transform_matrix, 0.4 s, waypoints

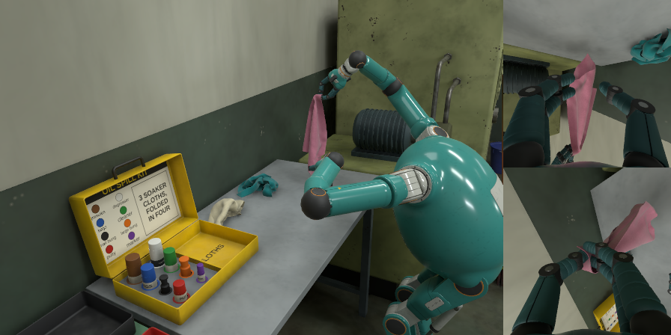R 553 -154 1275, 72 -7 -69, -66 23 -72, 0, tips 0 -4 145, 12 2 147, -12 3 146. L 453 52 1013, 53 -71 -47, 80 60 0, 35, tips 0 27 145, 12 -26 147, -12 -25 146. Base. Camera -196 1475 1643, 54 -76 -37, -83 -56 -6
right matrix: -0.205 -0.661 0.722 0.553 -0.971 0.227 -0.068 -0.154 -0.119 -0.715 -0.689 1.275; gripper: 0.000; thumb: 0.000 -0.004 0.145; index: 0.012 0.002 0.147; middle: -0.012 0.003 0.146
left matrix: -0.278 0.800 0.531 0.453 0.373 0.599 -0.708 0.052 -0.885 0.001 -0.465 1.013; gripper: 0.035; thumb: 0.000 0.027 0.145; index: 0.012 -0.026 0.147; middle: -0.012 -0.025 0.146
base: 0.000 0.000 0.000

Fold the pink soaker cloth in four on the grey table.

right matrix: -0.377 -0.665 0.645 0.550 -0.873 0.488 -0.008 -0.151 -0.309 -0.566 -0.764 1.273; thumb: 0.000 0.028 0.123; index: 0.012 -0.024 0.131; middle: -0.012 -0.020 0.131
left index: 0.012 -0.026 0.146; middle: -0.012 -0.026 0.147
